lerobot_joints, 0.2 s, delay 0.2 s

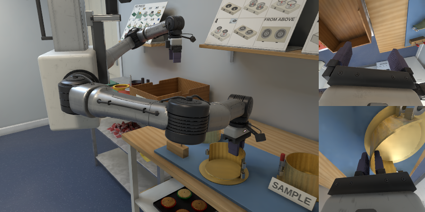R joints 89 43 -98 91 -91 81 -73, 574 -254 71, 0 0 -100, -87 -50 0, 16. L joints 116 53 -91 109 -68 103 -121, 452 258 333, 0 0 -100, 0 -100 0, 94. Torso joints 380. Base. Camera 192 -1015 531, 13 93 -33, 99 -14 -2
{"right_j1.pos": 88.6, "right_j2.pos": 43.4, "right_j3.pos": -98.2, "right_j4.pos": 90.6, "right_j5.pos": -91.2, "right_j6.pos": 80.7, "right_j7.pos": -72.7, "right_grip.pos": 18, "left_j1.pos": 116.4, "left_j2.pos": 52.6, "left_j3.pos": -91.0, "left_j4.pos": 109.2, "left_j5.pos": -67.9, "left_j6.pos": 103.3, "left_j7.pos": -120.9, "left_grip.pos": 100, "t1.pos": 379.9, "forward.pos": 0.0, "left.pos": 0.0, "turn_left.pos": 0.0}

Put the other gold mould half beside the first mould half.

{"right_j1.pos": 90.3, "right_j2.pos": 43.6, "right_j3.pos": -97.4, "right_j4.pos": 91.0, "right_j5.pos": -90.1, "right_j6.pos": 82.6, "right_j7.pos": -72.9, "right_grip.pos": 32, "left_j1.pos": 116.4, "left_j2.pos": 52.6, "left_j3.pos": -91.0, "left_j4.pos": 109.2, "left_j5.pos": -67.9, "left_j6.pos": 103.3, "left_j7.pos": -120.9, "left_grip.pos": 100, "t1.pos": 380.0, "forward.pos": 0.0, "left.pos": 0.1, "turn_left.pos": 0.0}
